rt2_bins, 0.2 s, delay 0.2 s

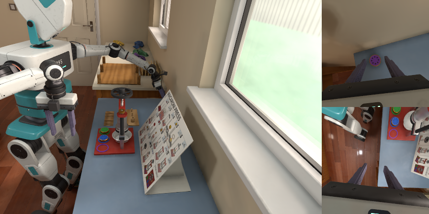R 341 -304 264, 1 1 -100, 97 24 1, 64. L 632 548 54, 44 9 -89, 21 -98 0, 70. Base. Camera 798 -891 786, -11 86 -49, 98 18 9

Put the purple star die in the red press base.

0 128 128 128 128 128 128 128 129 128 128 128 128 129 115 128 128 128
